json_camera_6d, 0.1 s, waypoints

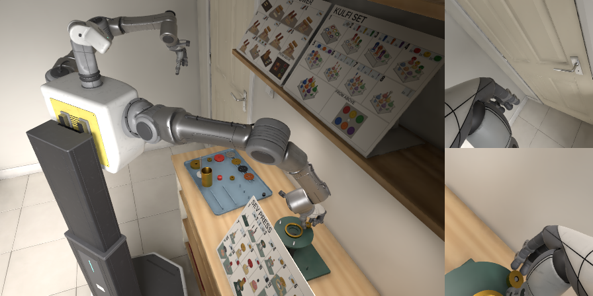R 345 305 1221, -1 81 59, 86 -30 42, 27, tips 15 29 134, 26 72 136, 6 73 136, -11 43 71. L -209 -413 1573, -1 81 59, -16 58 -80, 104, tips 9 10 133, 25 -112 135, 6 -113 135, -11 -113 131. Base. Camera 1083, 1 -81 -59
{"right": {"position": [0.345, 0.305, 1.221], "rotation": [-0.516, -0.506, 0.691, 0.856, -0.297, 0.423], "gripper": 0.027, "thumb": [0.015, 0.029, 0.134], "index": [0.026, 0.072, 0.136], "middle": [0.006, 0.073, 0.136], "ring": [-0.011, 0.043, 0.071]}, "left": {"position": [-0.209, -0.413, 1.573], "rotation": [0.987, 0.102, -0.126, -0.162, 0.581, -0.798], "gripper": 0.104, "thumb": [0.009, 0.010, 0.133], "index": [0.025, -0.112, 0.135], "middle": [0.006, -0.113, 0.135], "ring": [-0.011, -0.113, 0.131]}, "base": [0.000, 0.000, 0.000]}

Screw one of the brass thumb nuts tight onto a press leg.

{"right": {"position": [0.344, 0.305, 1.222], "rotation": [-0.496, -0.514, 0.700, 0.868, -0.283, 0.408], "gripper": 0.022, "thumb": [0.015, 0.028, 0.134], "index": [0.026, 0.066, 0.136], "middle": [0.007, 0.067, 0.136], "ring": [-0.011, 0.043, 0.071]}, "left": {"position": [-0.209, -0.414, 1.572], "rotation": [0.984, 0.115, -0.135, -0.177, 0.578, -0.796], "gripper": 0.104, "thumb": [0.009, 0.010, 0.133], "index": [0.025, -0.112, 0.135], "middle": [0.006, -0.113, 0.135], "ring": [-0.011, -0.113, 0.131]}, "base": [0.000, 0.000, -0.001]}
